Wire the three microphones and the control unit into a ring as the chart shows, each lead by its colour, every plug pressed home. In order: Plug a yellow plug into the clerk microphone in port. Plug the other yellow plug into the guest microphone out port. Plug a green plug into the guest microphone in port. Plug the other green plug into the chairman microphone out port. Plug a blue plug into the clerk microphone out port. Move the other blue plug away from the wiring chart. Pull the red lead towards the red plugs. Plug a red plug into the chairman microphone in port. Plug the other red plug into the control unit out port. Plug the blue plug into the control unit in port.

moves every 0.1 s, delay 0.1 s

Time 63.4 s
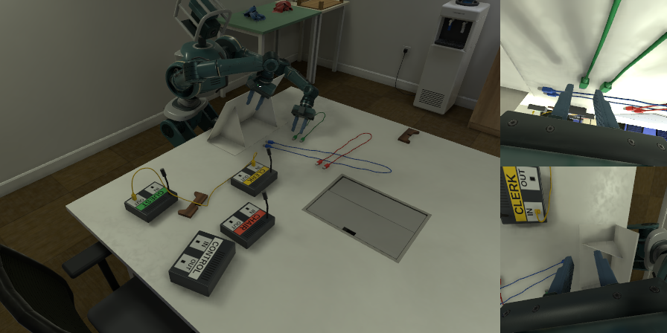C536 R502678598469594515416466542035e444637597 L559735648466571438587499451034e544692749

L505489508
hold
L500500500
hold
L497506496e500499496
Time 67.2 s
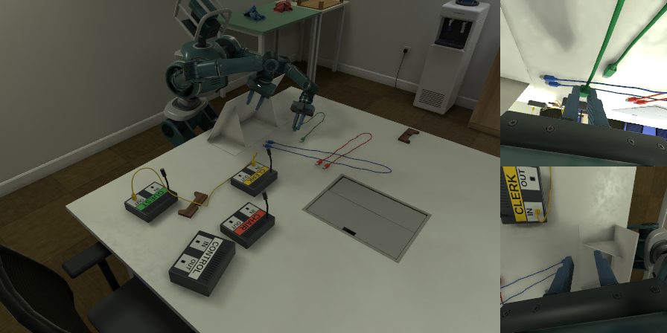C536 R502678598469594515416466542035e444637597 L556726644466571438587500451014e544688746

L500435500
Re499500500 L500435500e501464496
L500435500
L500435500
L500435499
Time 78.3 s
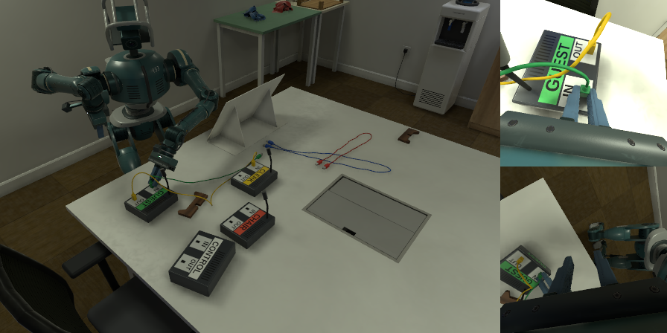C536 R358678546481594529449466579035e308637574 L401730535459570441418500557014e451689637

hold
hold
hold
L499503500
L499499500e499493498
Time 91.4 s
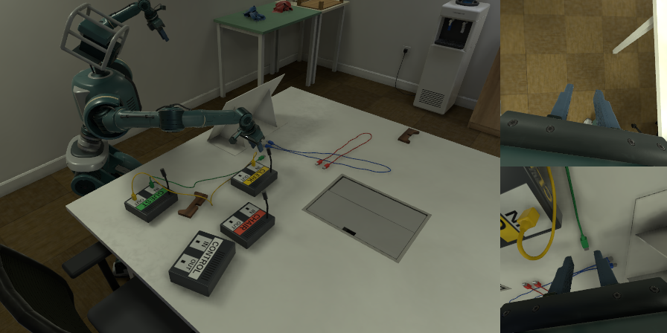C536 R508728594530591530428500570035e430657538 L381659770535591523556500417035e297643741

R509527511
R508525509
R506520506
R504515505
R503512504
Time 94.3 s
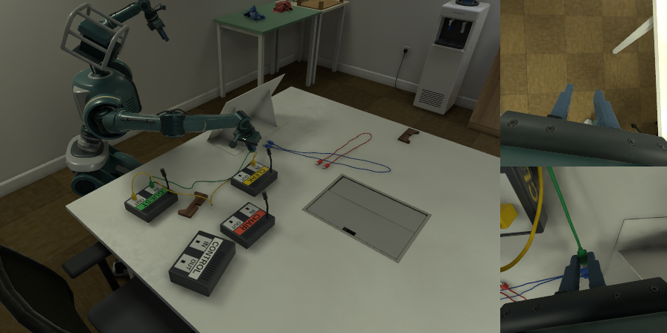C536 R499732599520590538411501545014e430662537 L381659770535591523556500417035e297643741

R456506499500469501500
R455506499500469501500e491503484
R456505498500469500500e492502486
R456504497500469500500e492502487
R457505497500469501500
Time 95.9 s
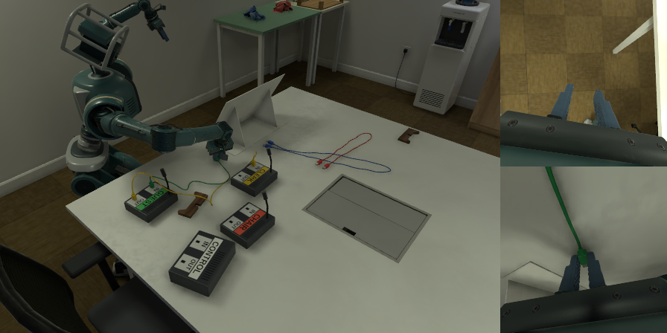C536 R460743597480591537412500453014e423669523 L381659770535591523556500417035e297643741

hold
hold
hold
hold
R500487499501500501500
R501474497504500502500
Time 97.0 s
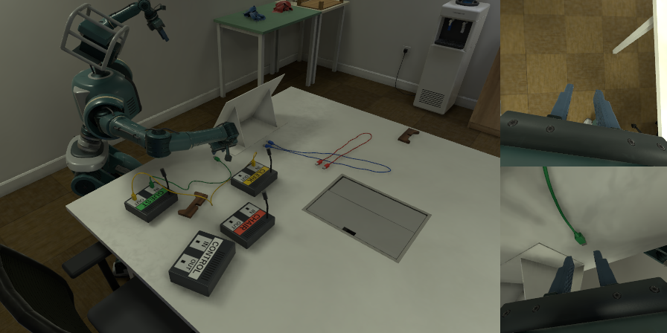C536 R464728590468573560412500453034e419672518 L381659770535591523556500417035e297643741

R506514490512500506500
R503516495506500503500
R501507499
hold
hold
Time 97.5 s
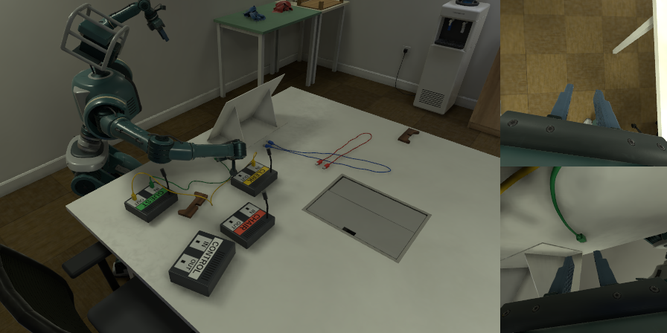C536 R466731586462560571412500452034e420677519 L381659770535591523556500417035e297643741

R497510510500493500500
R493519520500486500497
R491522523500486501500
R492519518500490500500
R493515513
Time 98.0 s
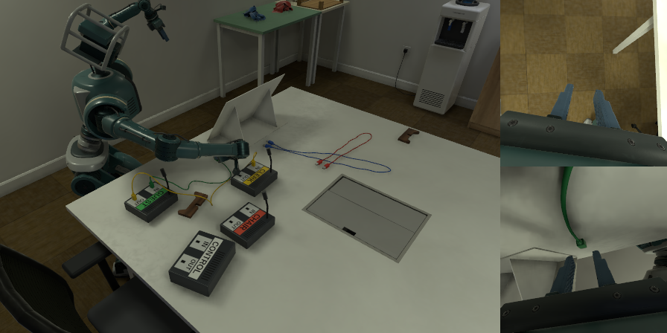C536 R464737593452560564420500440031e425680526 L381659770535591523556500417035e297643741

R493511509
R496506504
R499502501499500500500
hold
R500500500500500500483
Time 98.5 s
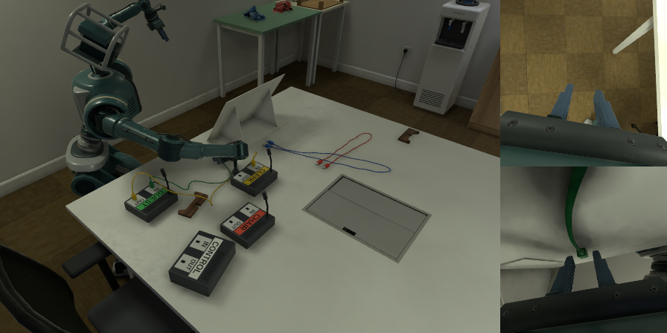C536 R461742597450560562422500437031e427682529 L381659770535591523556500417035e297643741

hold
hold
hold
hold
R500502500
R500504500
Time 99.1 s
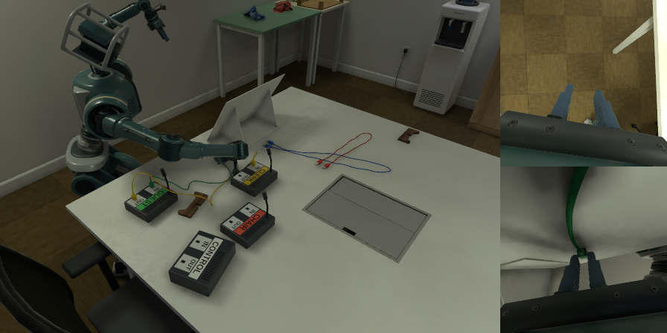C536 R461742597450560562422500437015e427682529 L381659770535591523556500417035e297643741

R500507500
R500509500
R500507501
hold
hold
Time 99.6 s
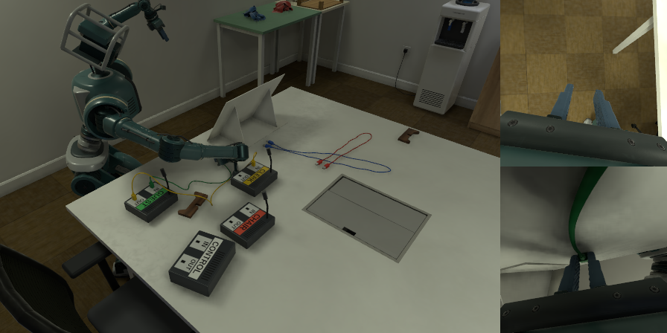C536 R461744597449560562422500437015e427683530 L381659770535591523556500417035e297643741

R500505501
R500507501
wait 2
R500505501499500499493
R500503501
R500502501
hold
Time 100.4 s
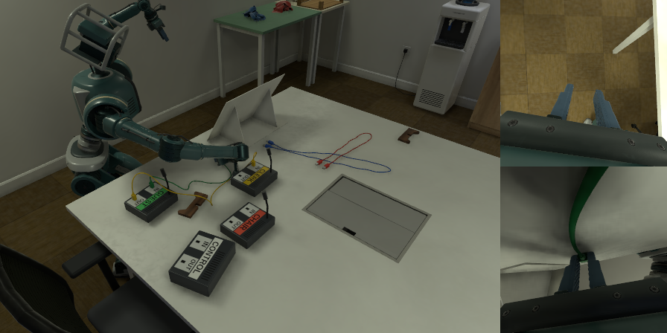C536 R461744596449560562423500437014e427683530 L381659770535591523556500417035e297643741

hold
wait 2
R500484500
R500467499499503499500e494480487
R503462491496513497500
R506470482493523496500
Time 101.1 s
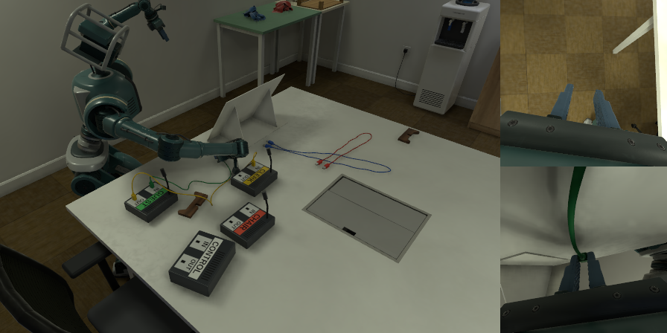C536 R461735596452562563420500440014e424677524 L381659770535591523556500417035e297643741

R508479476492529496500
R509485475491531497500
R509489474490531498500
R509488473489530499500
R508488472489531500500
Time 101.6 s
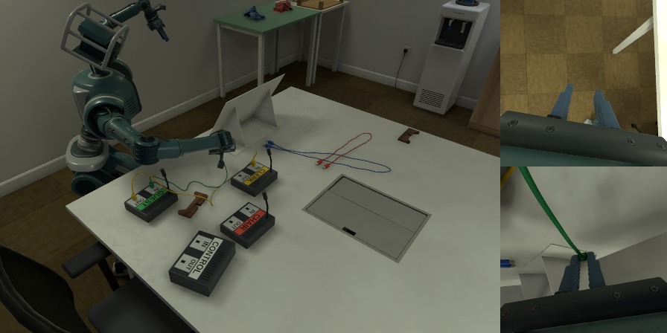C536 R465726585488573567402500483014e410671508 L381659770535591523556500417035e297643741

R508489472488531501500
R507489471489531502500
R507488470489531503500
R506488470490531505500
R506488470490531506500
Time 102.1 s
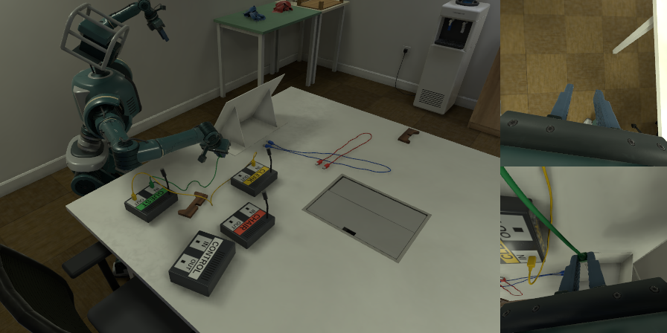C536 R469720570520585549407500537014e397669500 L381659770535591523556500417035e297643741

R505488470491532507500e496494499
R504488470491532507500e500492501
R503489470492531508500e502492502
R502491470493531509500
R502491471495531510500
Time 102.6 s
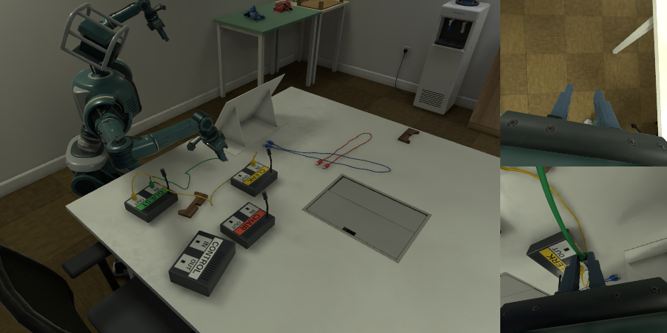C536 R472713553528594518446500584014e395666499 L381659770535591523556500417035e297643741

R502492472496531510500
R501493472497531511500
R501494473498531511500
R501495474499531511500
R500497474500530511500
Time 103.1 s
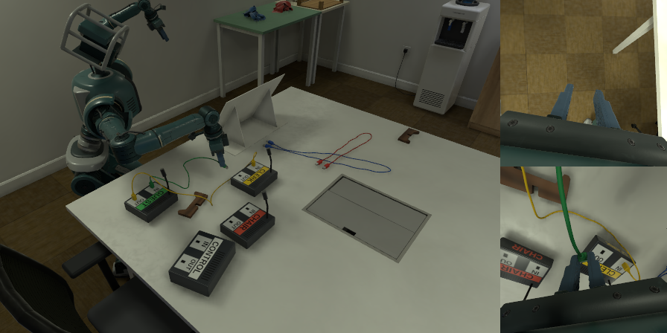C536 R472709539517599502494499600014e398663501 L381659770535591523556500417035e297643741

R500498474501530511500
R501498475503531510500e506494505
R501499476504531510500e506494505
R501499476505530509500
R501501477506530509500
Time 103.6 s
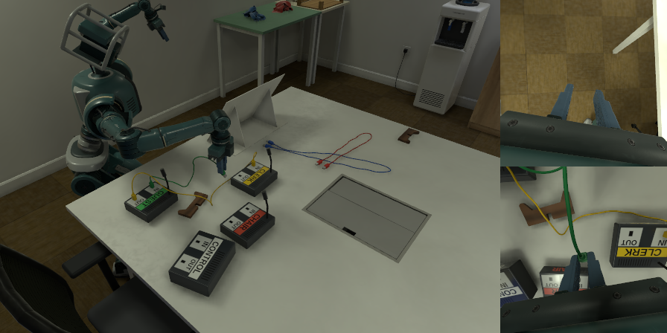C536 R473708526498600502548499588014e402661504 L381659770535591523556500417035e297643741

R502502477507530508500
R503503477508530507500
R504503478508531506500
R504504478509531505500
R504504478510530504500
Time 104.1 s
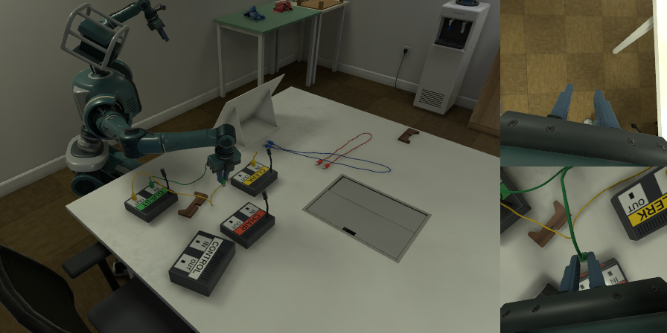C536 R474709514489598519587500549014e404662505 L381659770535591523556500417035e297643741

R505504477510530503500
R506503478510531502500
R507503477510531500500
R507504476511530499500
R507504476511530498500
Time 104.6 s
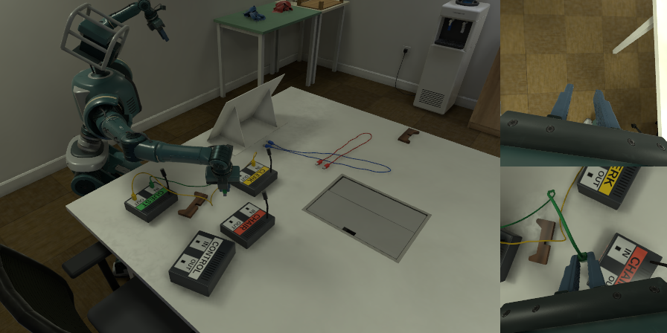C536 R476711502502592540600500495014e404665504 L381659770535591523556500417035e297643741

R508504476510531497500
R508506475510531496500
R508511476509529495500
R506521482506521496500
R504527490503512498500
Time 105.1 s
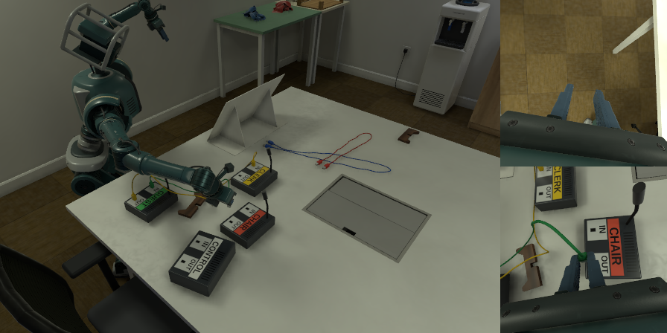C536 R480715489532582547582500443014e396670499 L381659770535591523556500417035e297643741

R502520496501505499500
hold
hold
hold
hold
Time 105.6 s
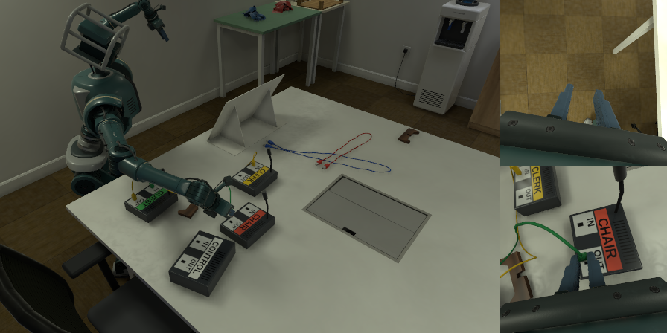C536 R481722486540580545575500434014e394672498 L381659770535591523556500417035e297643741

hold
R500506499501500500500
R500512499
R500514498
R500512499
R500510500
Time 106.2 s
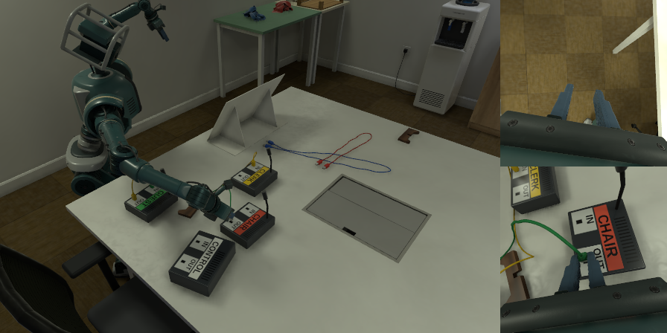C536 R481726486540580546576500434014e395673498 L381659770535591523556500417035e297643741

R500508500500501500500
hold
R500503500
hold
hold
R500506500
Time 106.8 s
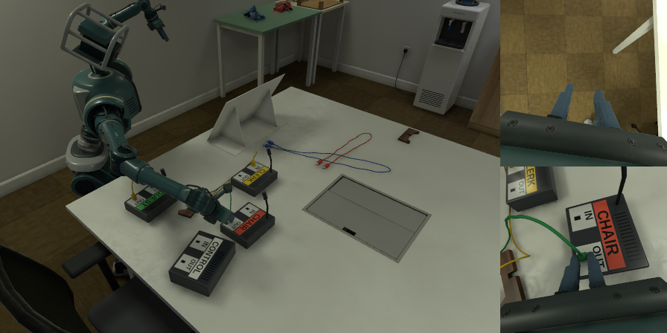C536 R481729485540579546575500434014e395674498 L381659770535591523556500417035e297643741

R500510500
R501513500
R501514500
hold
hold
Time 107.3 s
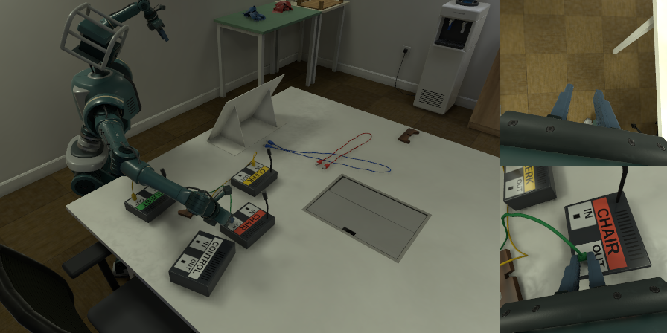C536 R481731485541579546575500434014e396675499 L381659770535591523556500417035e297643741

hold
R500504500
R500500500
R500499500
hold
hold
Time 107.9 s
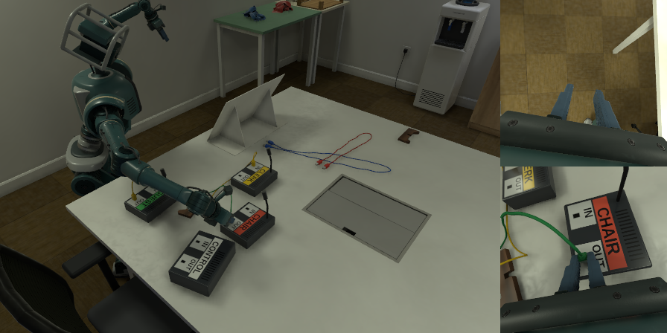C536 R481731485540580545575500434014e395674498 L381659770535591523556500417035e297643741

hold
R500499500500500500510
R500499500500500500504
R500500500
hold
R500501500500500500514
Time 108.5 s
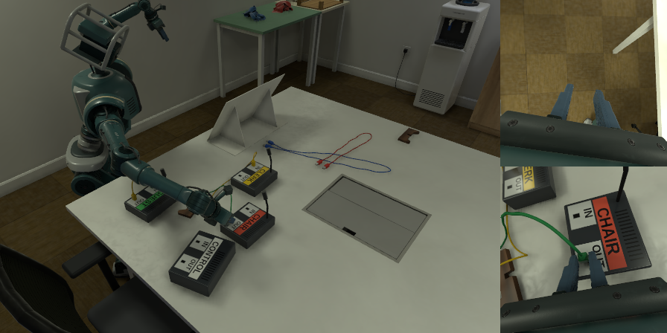C536 R481731485540580545575500434018e395674498 L381659770535591523556500417035e297643741

hold
hold
hold
hold
hold
R495490494
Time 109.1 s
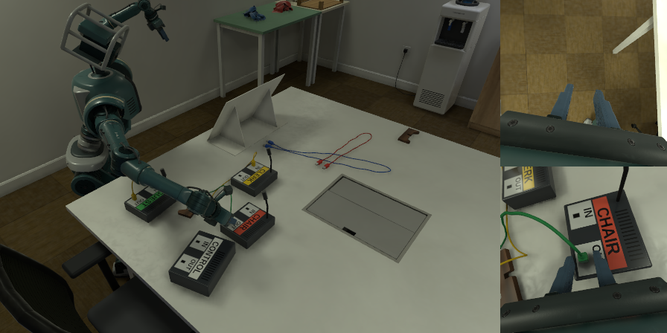C536 R481731485540580545575500434032e395674498 L381659770535591523556500417035e297643741

R489478488
R488467486500500500503
R490462489
R494456494
R496454497
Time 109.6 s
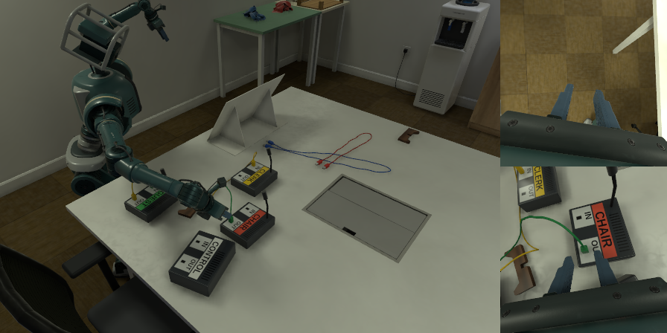C536 R476717480540580545575500434035e392672497 L381659770535591523556500417035e297643741

R498469499
hold
R501500500
hold
hold
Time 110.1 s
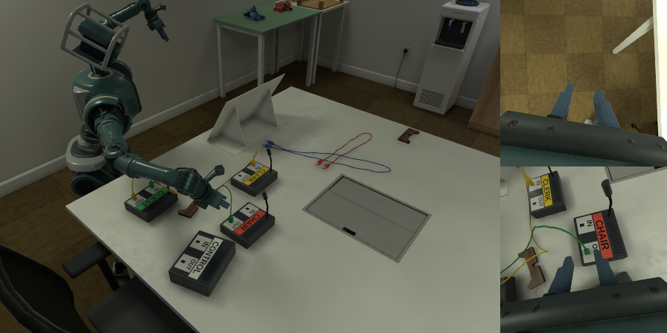C536 R476706480540580545575500434035e392670497 L381659770535591523556500417035e297643741

hold
hold
hold
R501500501
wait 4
R500496500e500494500 L500495500e500496500
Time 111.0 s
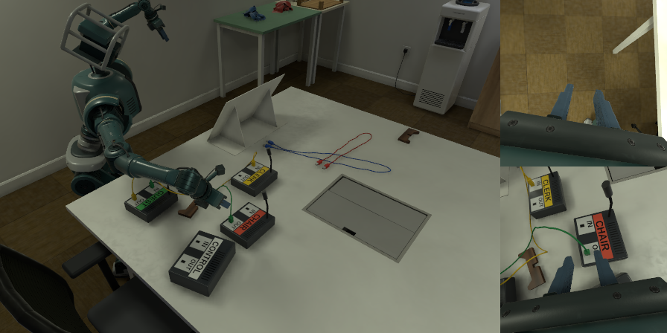C536 R476706480540580545575500434035e393670497 L381659770535591523556500417035e297643741

R500488500e500487500 L500488500e500488500
R500479500e500480500 L500480500e500480500
R500475500e501477500 L500475500e501476500
R500473500e501476501 L500472500e501475500
R500475500e501477500 L500475500e501476500
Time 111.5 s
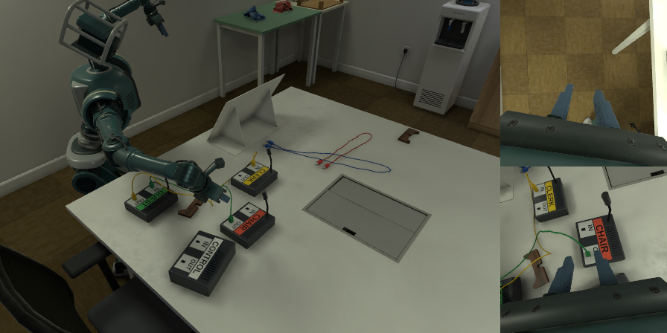C536 R476698480540580545575500434035e393663497 L381651770535591523556500417035e297636741

R500477500e500477500 L500477500e500477500
R500478499e500477500 L500478500e500478500
R500480500e500478500 L500480500e499479500
R500486500e499481499 L500486500e498483500
hold
